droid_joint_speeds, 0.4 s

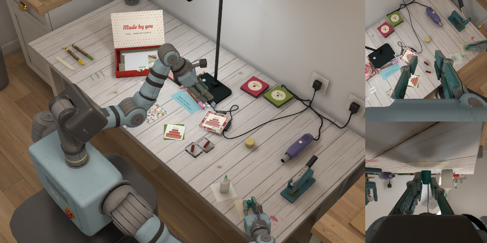R joints 20 33 57 100 -68 90, 497 -283 40, 56 73 -38, -79 61 1, 19. L joints 70 -14 75 9 -114 160, 579 44 328, 45 -32 -83, -60 -80 -2, 40. Torso joints 304. Camera -310 -784 1527, 46 49 -75, 73 -69 0

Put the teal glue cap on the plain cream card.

[0.03, -0.03, -0.11, 0.00, 0.00, -0.11, 0.76, 0.00, 0.00, 0.00, 0.00, 0.00, 0.00, 0.66, 0.000]
